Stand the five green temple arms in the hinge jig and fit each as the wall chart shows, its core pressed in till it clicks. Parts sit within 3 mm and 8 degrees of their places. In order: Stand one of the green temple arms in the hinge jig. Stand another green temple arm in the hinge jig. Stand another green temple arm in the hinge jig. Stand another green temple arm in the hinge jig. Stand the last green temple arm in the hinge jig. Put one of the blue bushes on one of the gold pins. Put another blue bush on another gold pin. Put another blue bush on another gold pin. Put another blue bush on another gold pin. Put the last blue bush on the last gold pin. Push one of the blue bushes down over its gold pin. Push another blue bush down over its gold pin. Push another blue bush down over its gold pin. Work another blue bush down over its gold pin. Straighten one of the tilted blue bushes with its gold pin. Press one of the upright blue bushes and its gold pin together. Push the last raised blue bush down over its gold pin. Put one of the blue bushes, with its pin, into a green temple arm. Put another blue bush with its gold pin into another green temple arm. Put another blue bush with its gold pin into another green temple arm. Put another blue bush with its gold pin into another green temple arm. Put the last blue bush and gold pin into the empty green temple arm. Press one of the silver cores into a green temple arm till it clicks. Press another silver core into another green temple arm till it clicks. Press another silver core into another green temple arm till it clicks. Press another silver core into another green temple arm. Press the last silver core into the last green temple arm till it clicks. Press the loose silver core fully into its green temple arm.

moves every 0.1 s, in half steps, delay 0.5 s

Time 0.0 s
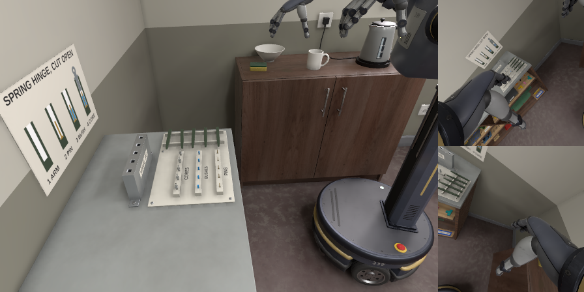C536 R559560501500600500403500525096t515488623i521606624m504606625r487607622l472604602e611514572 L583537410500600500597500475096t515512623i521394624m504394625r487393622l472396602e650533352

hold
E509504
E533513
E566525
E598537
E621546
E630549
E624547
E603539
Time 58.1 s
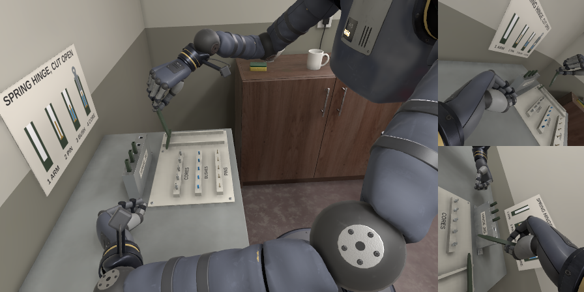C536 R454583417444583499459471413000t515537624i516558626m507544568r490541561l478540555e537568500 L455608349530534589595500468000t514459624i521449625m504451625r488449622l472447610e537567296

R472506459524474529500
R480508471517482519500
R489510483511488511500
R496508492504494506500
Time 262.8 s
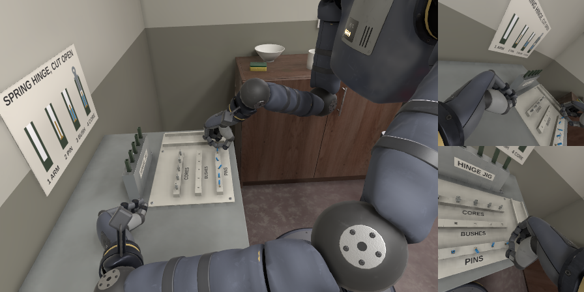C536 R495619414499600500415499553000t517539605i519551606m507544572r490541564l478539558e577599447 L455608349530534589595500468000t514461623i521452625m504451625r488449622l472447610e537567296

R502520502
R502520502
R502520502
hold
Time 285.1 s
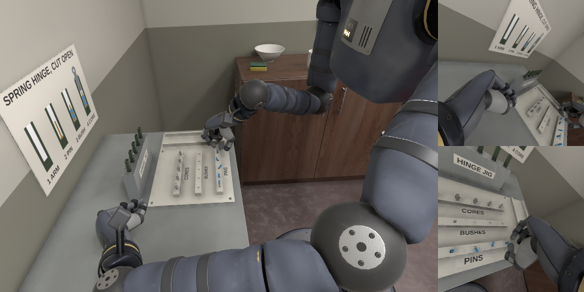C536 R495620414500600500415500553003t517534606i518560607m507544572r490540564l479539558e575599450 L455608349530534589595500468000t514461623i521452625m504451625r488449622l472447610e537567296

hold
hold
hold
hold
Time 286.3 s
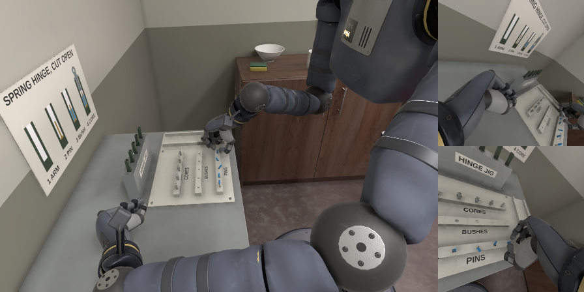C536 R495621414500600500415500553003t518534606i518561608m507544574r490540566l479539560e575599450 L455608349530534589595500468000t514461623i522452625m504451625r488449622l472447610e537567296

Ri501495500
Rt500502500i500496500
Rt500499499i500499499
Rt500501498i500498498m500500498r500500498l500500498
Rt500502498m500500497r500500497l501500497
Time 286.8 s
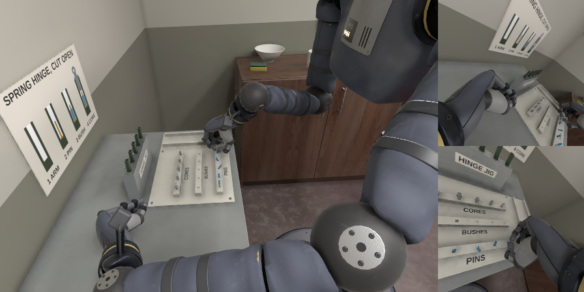C536 R495621414500600500415500553000t518537606i519555608m507544574r490540566l479539560e575599450 L455608349530534589595500468000t514461623i522452625m504451625r488449622l472447610e537567296

Rt500504498i500496498m500500497r500500497
Ri501496498m500500497r500500497l501501497
Rm500500497r500500497
Rm500500497r500500497l500500498
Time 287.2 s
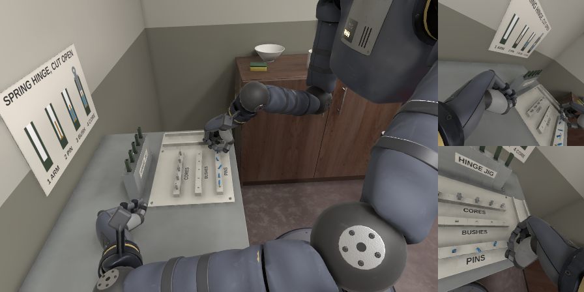C536 R495621414500600500415500553000t518537606i519552608m507544574r490540566l479539560e575599450 L455608349530534589595500468000t514461623i522452625m504451625r488449622l472447610e537567296

Rm500500497r500500497l500500498
Rm500500497l500501498
Rm500500497r500501497l500501498
Rt501507497i501493496m500501498r500501498
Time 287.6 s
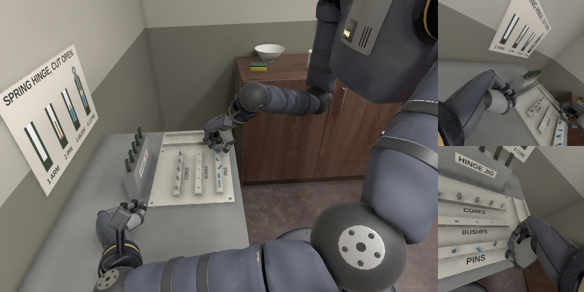C536 R495621414500600500415500553000t518537606i519552607m507544569r490540562l479540555e575599450 L455608349530534589595500468000t514461623i522452625m504451625r488449622l472447610e537567296

R498500500t501509496i501492495m500501500r500502500
R496500502t502510495i502491495m500500501l500500501
Ri501490494m500499502
R500502500t502511494i501489493r500500501
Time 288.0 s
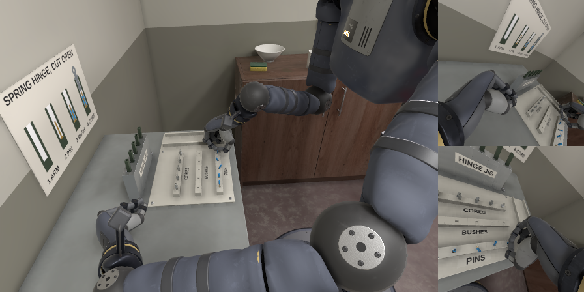C536 R495621414500600500415500553000t517537606i520552607m507544565r490540558l479541553e575599450 L455608349530534589595500468000t514461623i522452625m504451625r488449622l472447610e537567296

hold
Rt502512494
Rt502513493i503488492
hold
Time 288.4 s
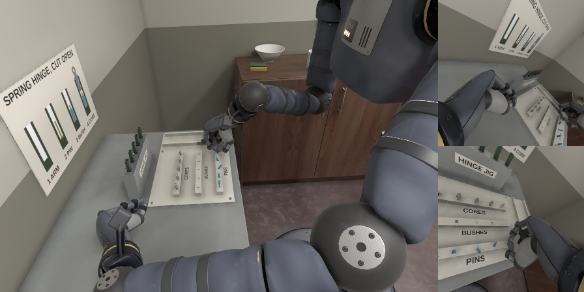C536 R495621414500600500415500553000t517538606i519552608m507544565r490542558l478541553e575599450 L455608349530534589595500468000t514461623i522452625m504451625r488449622l472447610e537567296

Rt502514492i503487491
hold
Rt502515491i503486490m500501499r499500499
hold
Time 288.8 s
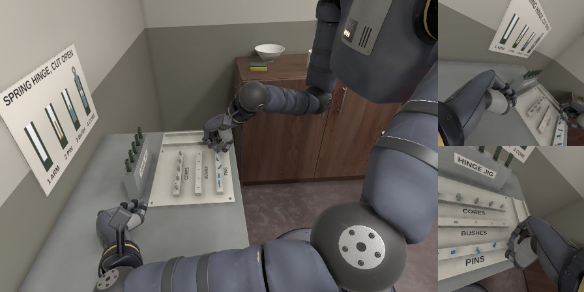C536 R495621414500600500415500553000t518538606i519552608m507544566r490542559l478541553e575599450 L455608349530534589595500468000t514461623i522452625m504451625r488449622l472447610e537567296

Rt502516490i503485489l500500499
hold
R500504500t503517489i504484488m500500499r500501499
R500506500
R502510500t503518488i504483487l501501499
R502512502
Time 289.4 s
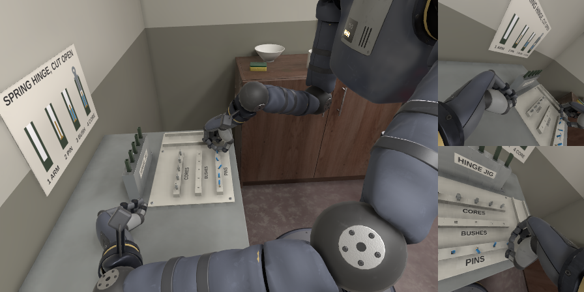C536 R495621414500600500415500553000t518538606i519552608m507545565r490542558l478541553e575599450 L455608349530534589595500468000t514461623i522452625m504451625r488449622l472447610e537567296

R502514502t503519488i504482487m500500499r500500499
R502516502
R502518502t503520487i504481486
hold
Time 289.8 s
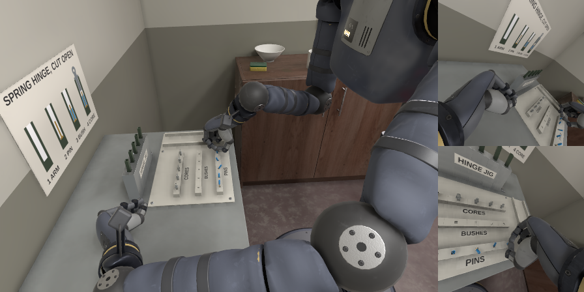C536 R495621414499600500415499553000t518538606i519552607m507545565r490543558l478541552e575599451 L455608349530534589595500468000t514461623i522452625m504451625r488449622l472447610e537567296

hold
R504520502
R504524502
R504526504
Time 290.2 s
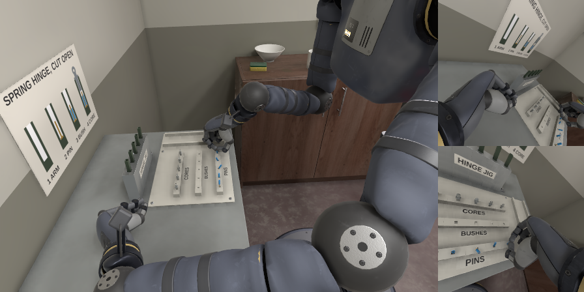C536 R495621414499600499415499553000t518538606i519552607m507545564r490543557l479542551e575599451 L455608349530534589595500468000t514461623i522452625m504451625r488449622l472447610e537567296

R504528504502500496500
R504532502
R502522498
R504518498t504518489m500501499r500501499l500500499
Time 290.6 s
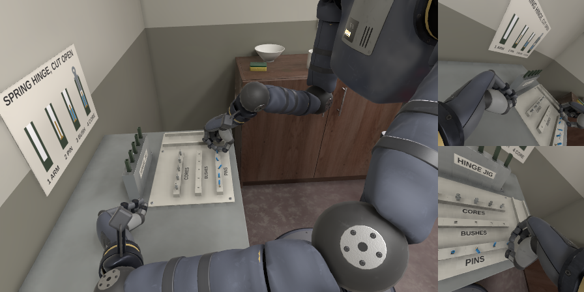C536 R495621414498600499415499553000t518538605i519552607m507545564r490543557l479542551e575599451 L455608349530534589595500468000t514461623i522452625m504451625r488449622l472447610e537567296

hold
R504520498i504482487
hold
hold
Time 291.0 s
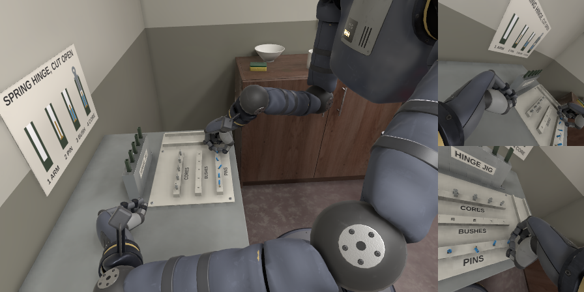C536 R495623415499600499415499553000t517541604i520550606m507545564r490543557l479542551e576599452 L455608350530534589595500468000t514461623i522452625m504451625r488449622l472447610e537567296

R504514498t503515491i503485490
R502508500t503511494i502489493
R502502502t503508496i502491495
R500498504t502507497i501493496
R502496506t502505498i501494497
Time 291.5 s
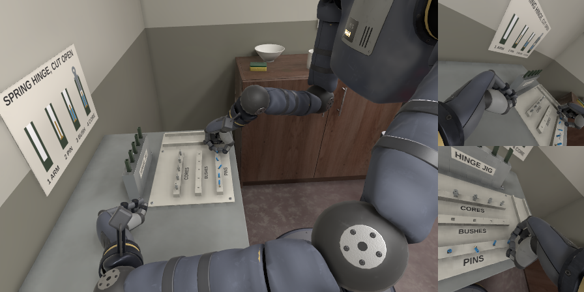C536 R495623415498600499415499553000t516541604i520550606m507545563r490543556l478542551e576599452 L455608349530534589595500468000t514461623i522452625m504451625r488449622l472447610e537567296

R502496508t502505498i501495497 Li500498500
R502492506t501504498i500495497
R500488502t501504499i500496498
R500486500
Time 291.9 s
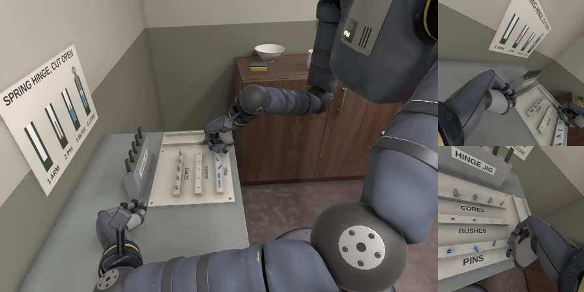C536 R495623415500600500415500553000t516541605i519550607m507545563r490543556l478542551e576599452 L455608349530534589595500468000t514461623i522452625m504451625r488449622l472447610e537567296

R500486500t502503499i501496498
R500486500
R500488500t501501500i500499499m500499501r500499501l500500501
Rm500499503r500499502l501499502
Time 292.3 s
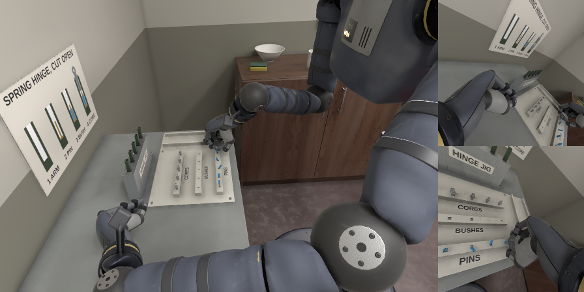C536 R496622416500600500415500553000t517540605i520550607m507545563r490543556l478542551e576599452 L455608349530534589595500468000t514461623i521452625m504451625r488449622l472447610e537567296

Rt501501499m500499504r500499503l501499503
hold
Rr500499502l500500502
Ri500499499m499500501
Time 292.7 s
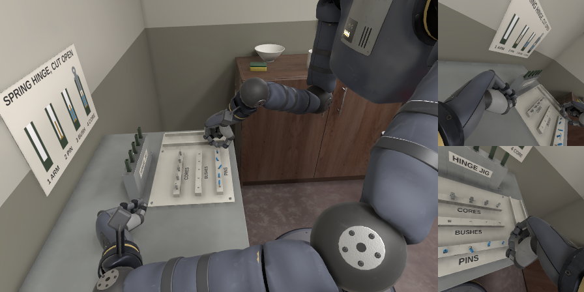C536 R496618416500600500415500553000t517540606i520550608m507545563r490543556l478542551e575599451 L455608349530534589595500468000t514461623i521452625m504451625r488449622l472447610e537567296

Rt500501500 Li501497500
Rm500500501
hold
hold
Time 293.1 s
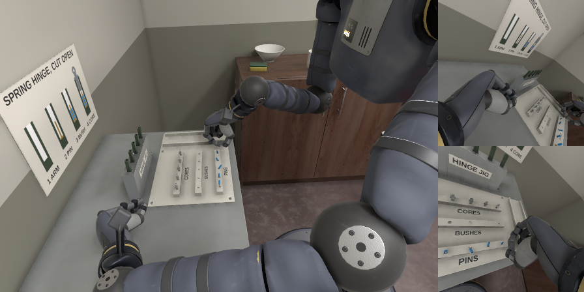C536 R496618416500600500415500553000t517539605i520551608m507544567r490542560l478540554e575599451 L455608349530534589595500468000t514461623i521452625m504451625r488449622l472447610e537567296

R500500496
R498502492
R497504490
R497504488
R500504492
R500504496i500498499 Li500498500
R500504498
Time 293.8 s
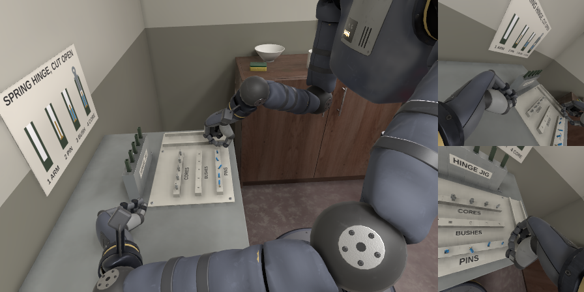C536 R495618416500600500415500553000t517539606i520551608m507544568r490541560l478541554e575599451 L455608349530534589595500468000t514461623i522452625m504451625r488449622l472447610e537567296

R500504498
R500502500
hold
hold
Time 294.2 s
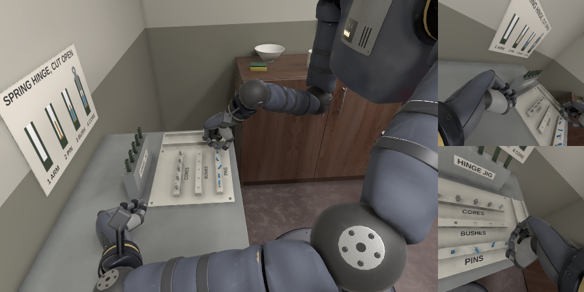C536 R495619414500600500415500553000t517539606i519551608m507544568r490541560l478541554e575599450 L455608349530534589595500468000t514461623i522452625m504451625r488449622l472447610e537567296

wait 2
R500502500
Re496500506
R500504500
R500506502
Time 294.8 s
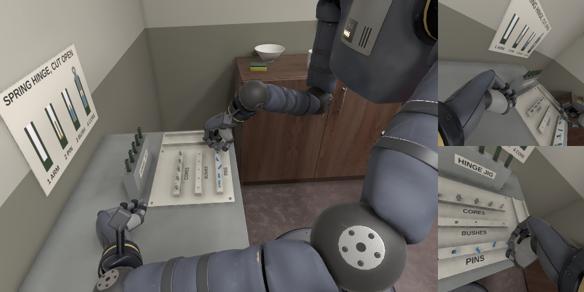C536 R495620414500600500415500553000t517539606i519551608m507544568r490541560l478541554e575599450 L455608349530534589595500468000t514461623i522452625m504451625r488449622l472447610e537567296

R500508502
R502508504t501502499i501497499
R502510504
R502512504i500497499
R502514504
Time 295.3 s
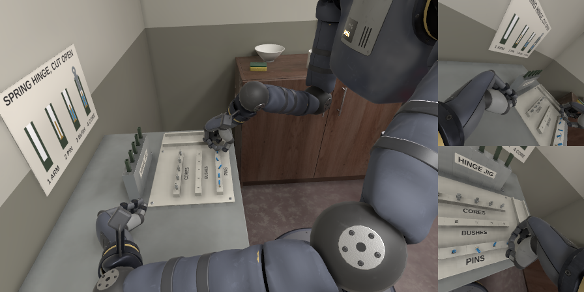C536 R495621414500600500415500553000t517539606i519551607m507544568r490541560l478541554e575599450 L455608349530534589595500468000t514461623i522452625m504451625r488449622l472447610e537567296

R504516504
hold
hold
hold
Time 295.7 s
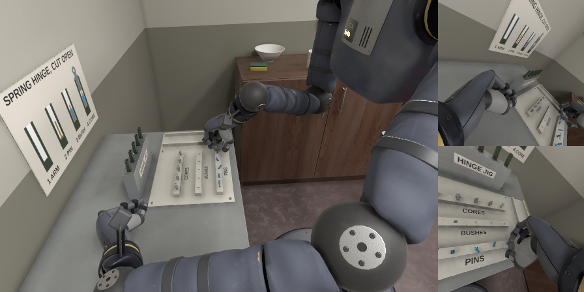C536 R495621414499600500415499553000t517539605i520550607m507544568r490541560l478541554e575599451 L455608349530534589595500468000t514461623i522452625m504451625r488449622l472447610e537567296

hold
hold
R502518502
R504522502
